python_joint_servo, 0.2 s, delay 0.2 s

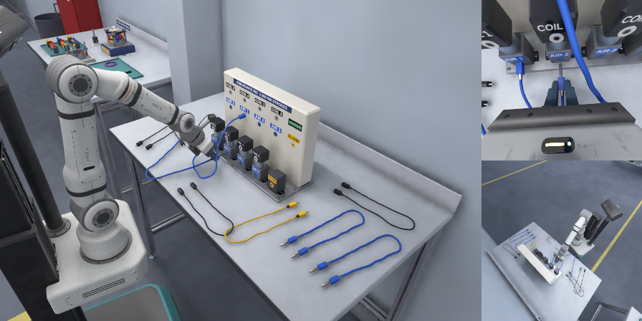R joints -15 1 133 -10 15 14, 500 107 42, 52 9 -85, 18 -98 1, 13. Torso joints 372. Base. Camera 84 -912 811, 37 72 -58, 89 -46 0
arm.servo_j([-0.260, 0.012, 2.326, -0.183, 0.253, 0.239])
arm.gripper.move(0.013)
torso.move(0.372)
base.move(0.000, 0.000, 0.000)

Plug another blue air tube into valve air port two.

arm.servo_j([-0.258, 0.035, 2.298, -0.173, 0.259, 0.227])
arm.gripper.move(0.000)
